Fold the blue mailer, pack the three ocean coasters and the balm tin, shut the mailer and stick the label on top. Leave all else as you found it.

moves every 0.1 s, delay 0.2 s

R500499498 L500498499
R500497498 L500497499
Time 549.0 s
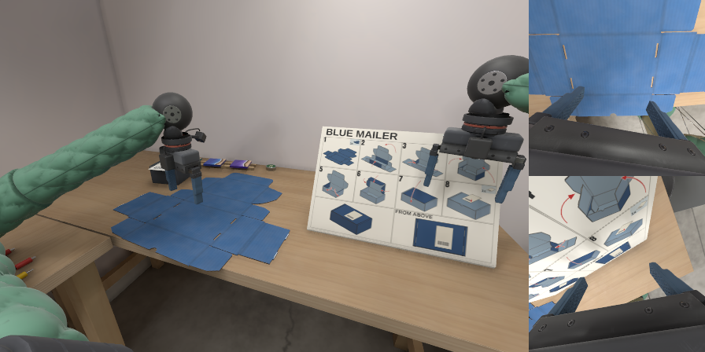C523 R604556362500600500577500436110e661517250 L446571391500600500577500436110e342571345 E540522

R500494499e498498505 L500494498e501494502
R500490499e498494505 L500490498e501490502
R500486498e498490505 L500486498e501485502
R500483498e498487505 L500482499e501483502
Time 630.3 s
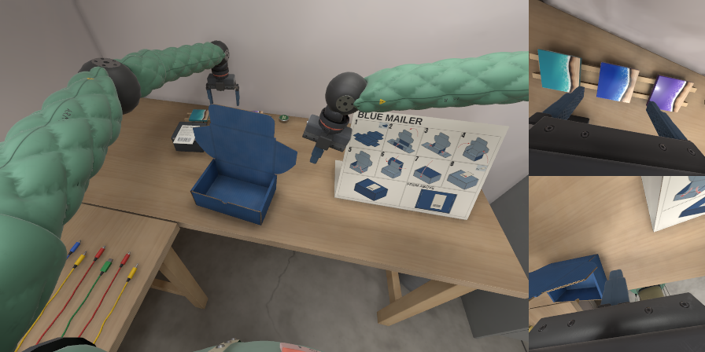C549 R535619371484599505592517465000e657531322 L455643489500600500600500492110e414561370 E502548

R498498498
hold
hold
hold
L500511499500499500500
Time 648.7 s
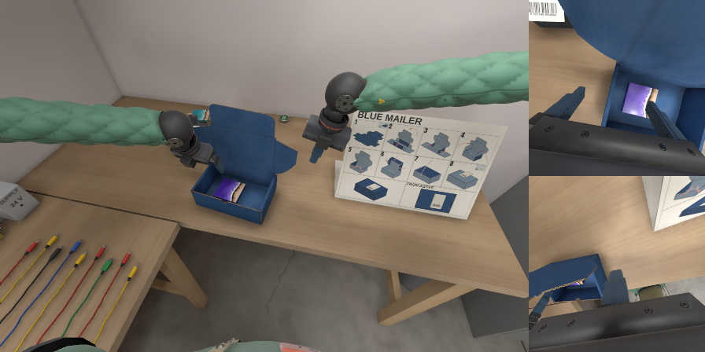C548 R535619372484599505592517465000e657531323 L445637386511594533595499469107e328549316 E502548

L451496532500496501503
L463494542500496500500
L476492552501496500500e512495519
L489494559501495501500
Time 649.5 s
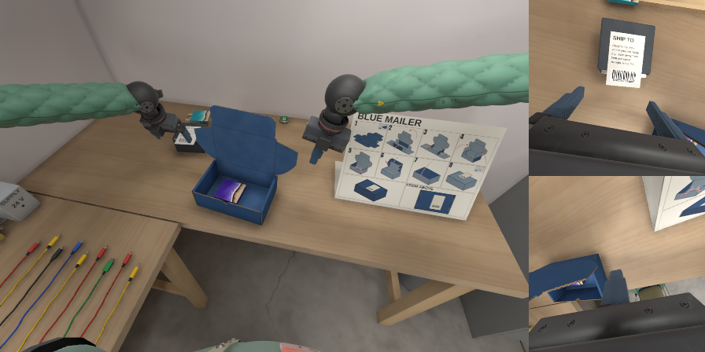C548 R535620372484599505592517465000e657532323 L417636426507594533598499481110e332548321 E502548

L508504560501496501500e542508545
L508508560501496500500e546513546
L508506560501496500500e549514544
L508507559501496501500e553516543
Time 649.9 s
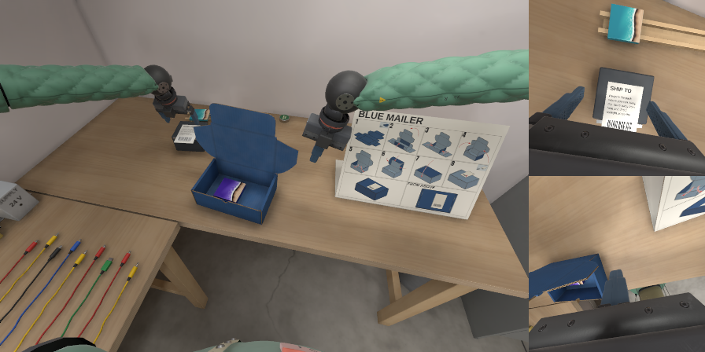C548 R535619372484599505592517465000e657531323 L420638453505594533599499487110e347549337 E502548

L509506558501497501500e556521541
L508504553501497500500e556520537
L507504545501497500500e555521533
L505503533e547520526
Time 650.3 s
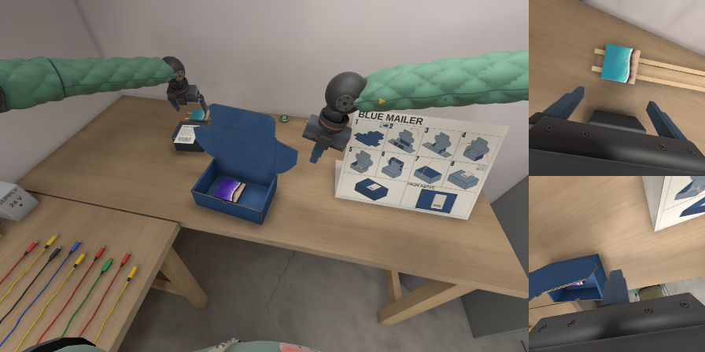C548 R535619372484599505592517465000e657531322 L422641476503594534600500491110e362553349 E502548

L504501519501498501500e536516518
L502499508e526511513
hold
hold
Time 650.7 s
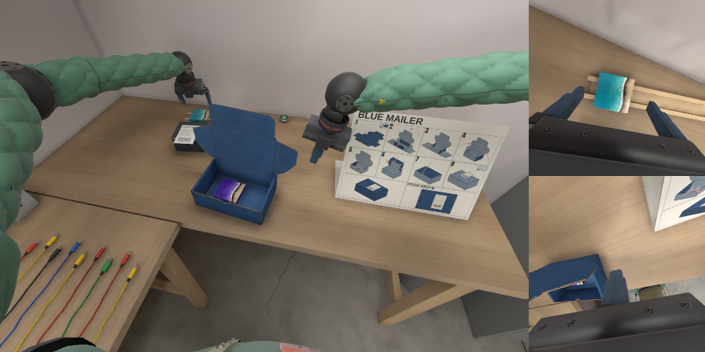C549 R535619371484599505592517465000e657531322 L424643492502594534600500495110e377558358 E502548

hold
hold
hold
L500511499
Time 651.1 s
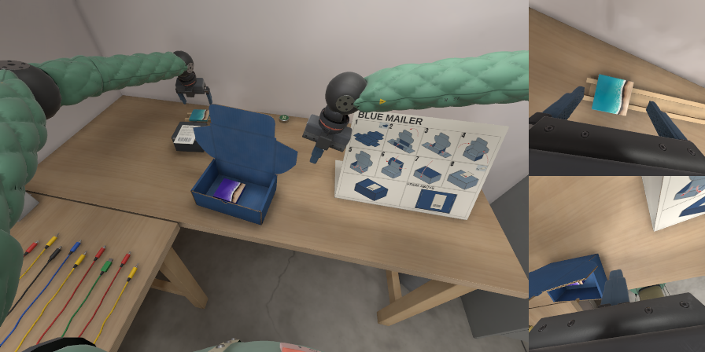C548 R535619371484599505592517465000e657531322 L424643492502594534600500495110e378558358 E502548

L500523499500501500500
L500528498
L500525498
L500521499
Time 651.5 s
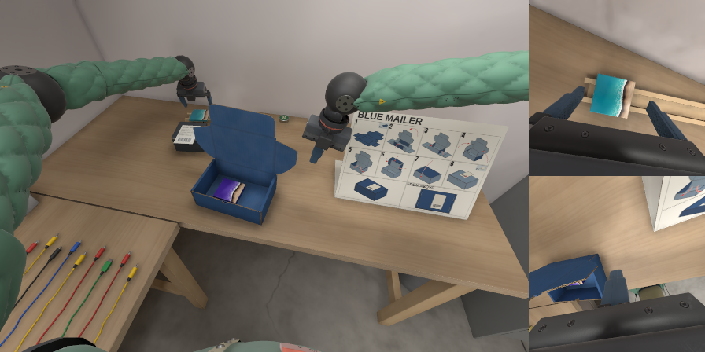C548 R535619371484599505592517465000e657531322 L424650492502594534600500494110e380563358 E502548

L500516499e520518507
L500508498e518512507
L500500498
hold
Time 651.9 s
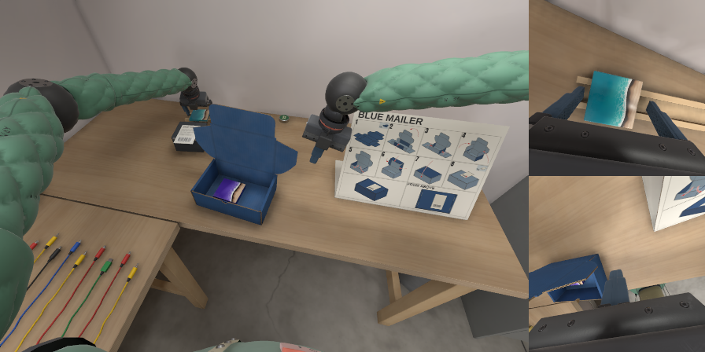C549 R535619371484599505592517465000e657531322 L424660492502594534600500494110e381567359 E502548

L500498498501500500460
L500498499500500500460
L500498499500500500460
L501498499500500500460
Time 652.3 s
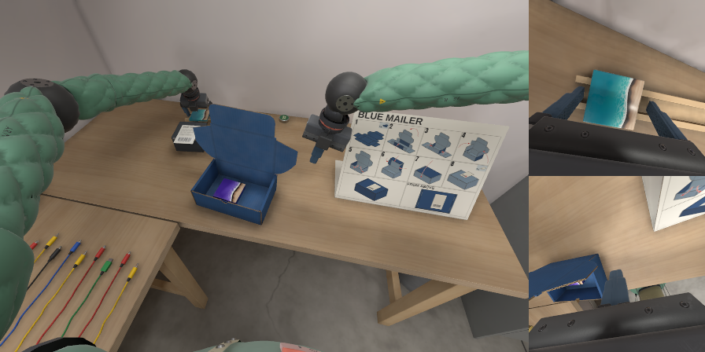C548 R535619371484599505592517465000e657531322 L424660492502594535600500494110e381567359 E502548

L500498498500500500460
L500498498500500500490
L499496498500500500490
L500484498500500500490
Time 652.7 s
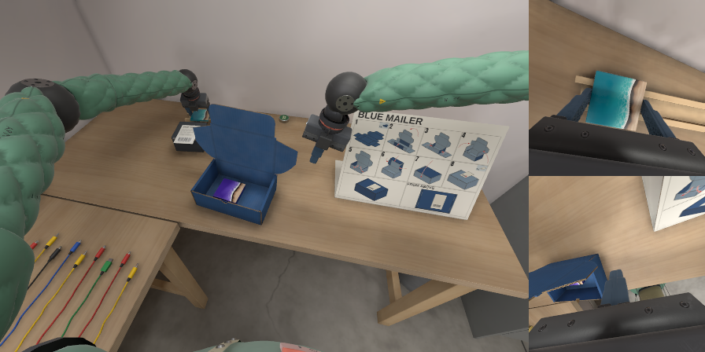C548 R535619371484599505592517465000e657531322 L424660492502594534600500494085e381567359 E502548

L500470497
L498462487e493485498
L496462475500501500500e480481490
L494467461500503500500e470483485
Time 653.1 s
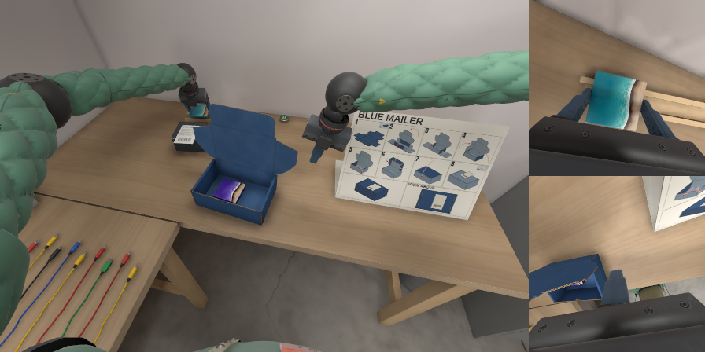C549 R535619371484599505592517465000e657531322 L424651490502594534600500494085e376561357 E502548

L493476452500503500500e466486480
L492480448500503500500e464488477
L493482447499503499500e467489475
L493483446499503499500
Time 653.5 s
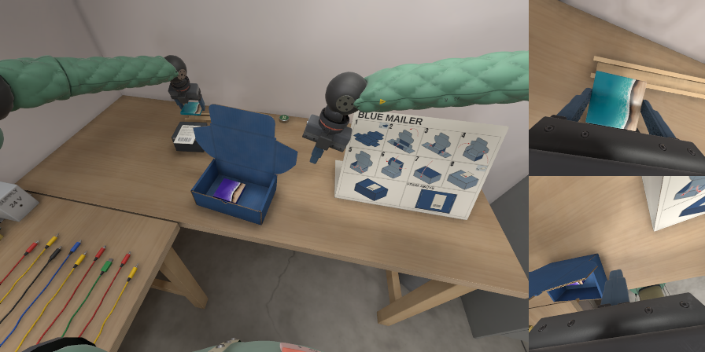C548 R535619371484599505592517465000e657531322 L421640474503594535600500491085e362553349 E502548

L493481447499503500500
L493482445499503500500e472493473
L494481446499503500500e475493474
L494481445499503500500e474494470
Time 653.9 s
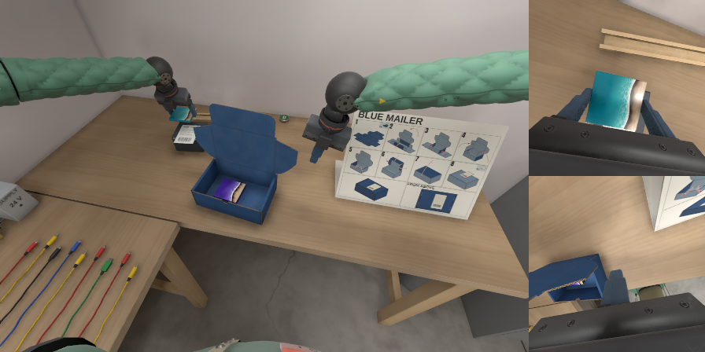C548 R535619372484599505592517465000e657531322 L418633451505594535599500487085e344547335 E502548

L493481446500503500500e475496469
L493482445499504500500e476499468
L495479446499504500500e478497469
L499484446499503500500e482500472
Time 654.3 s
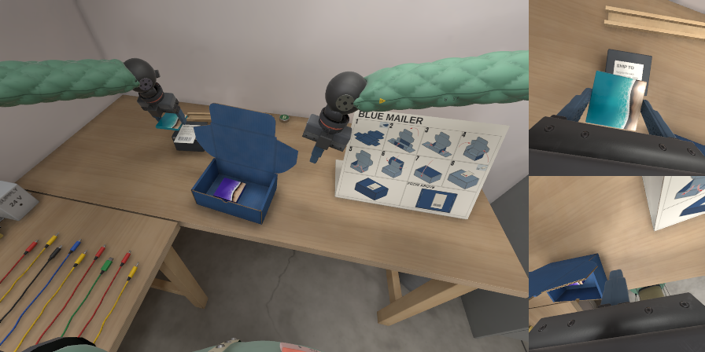C548 R535618372484599505592517465000e657531323 L414624426507594535598500481085e327543315 E502548

L506487446500503500500e486501476
L518493447499504500500e491503484
L530498453499504500500e499501498
L540506463499504500500e509502515
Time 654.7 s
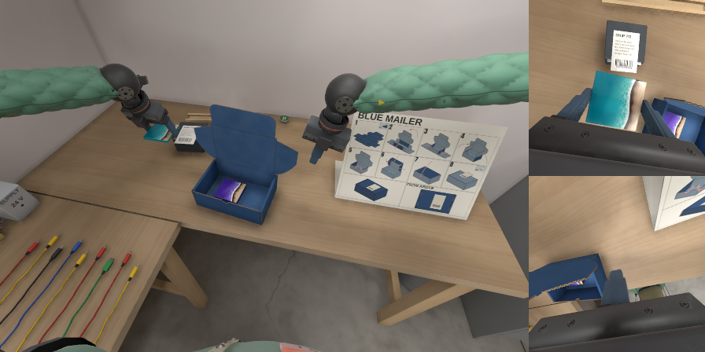C548 R535619372484599505592517465000e658532323 L417619404509594534597500476085e320543302 E502548

L547510471500504500500e515501526
L551514477500504500500e521503535
L551515480500503500500e525505539
L550515481500503500500e527504540
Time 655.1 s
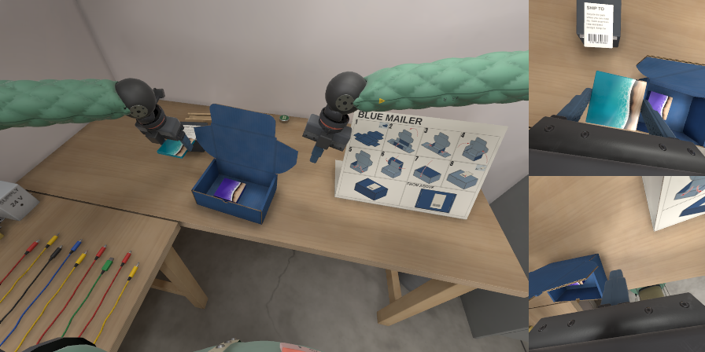C548 R535619372484599505592517465000e657531323 L433622391510594533596500472085e322543306 E502548

L551516480500503500500e529506541
L552515480500503499500e533506542
L550515482500503500500
L538515486500503500500
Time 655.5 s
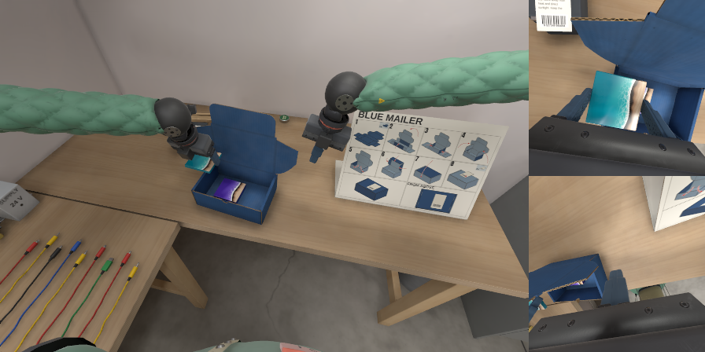C548 R535619372484599505592517465000e657531323 L458631382512594533594500467085e336545326 E502548

L526515489
L512507494
hold
hold
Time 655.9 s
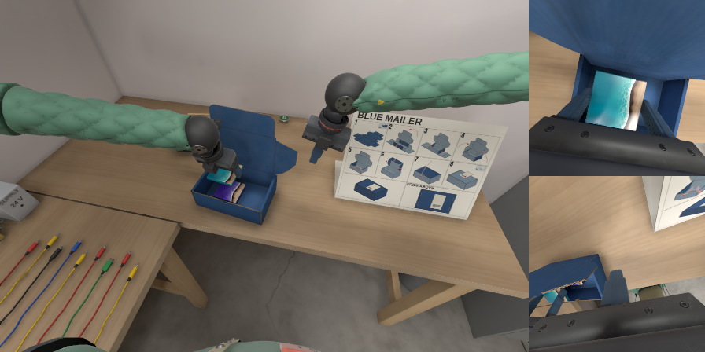C548 R535619372484599505592517465000e656531323 L469637377512594532593500464085e344549335 E502548

hold
L500511499
L500524499e506513506
L500531499e508515507
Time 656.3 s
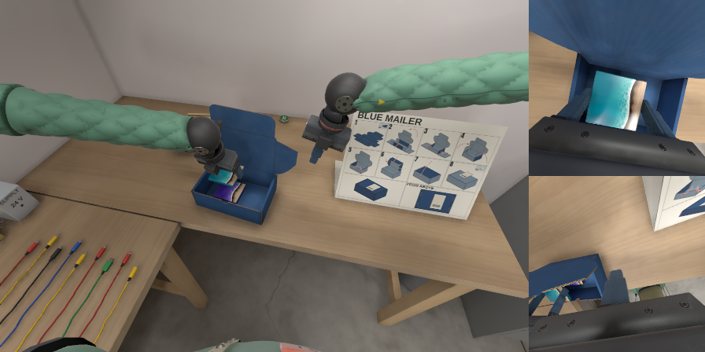C548 R535619372484599505592517465000e657531323 L469639378512594532593500464085e345550336 E502548

L500531499
L500525499
L500519498
L500513498
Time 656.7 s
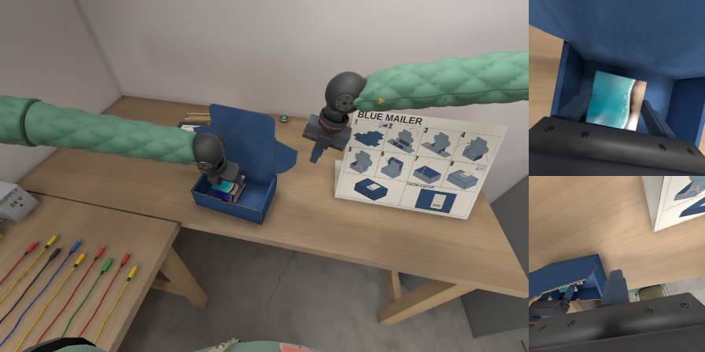C548 R535619372484599505592517465000e657531323 L469651377512594532593500465085e346555337 E502548

L500510499500500500515
L500506499
hold
hold
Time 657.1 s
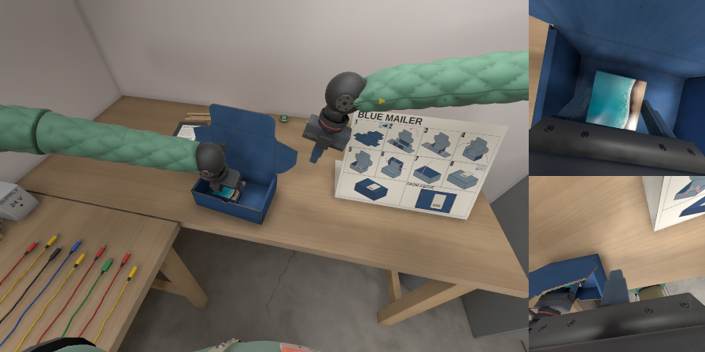C548 R535619372484599505592517465000e657531323 L469657377512594532594500465085e347560338 E502548

hold
hold
R512496512502500499524 L500484499e502491502
R524493526503501498540 L500468499e499482500
R529490538503501497540 L500458499e497479498
